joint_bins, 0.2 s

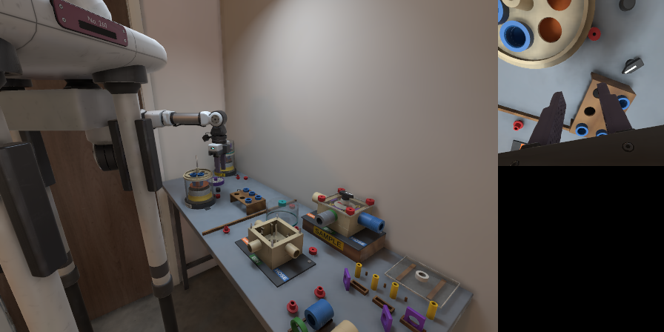R joints -28 99 85 122 80 90 11, 579 -223 172, 0 1 -100, 96 -27 -1, 38. Torso joints 672. Base. Camera -359 -486 491, 94 13 -31, 13 -99 -2

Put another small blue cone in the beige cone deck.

153 120 138 105 140 126 131 89 128 128 128 128
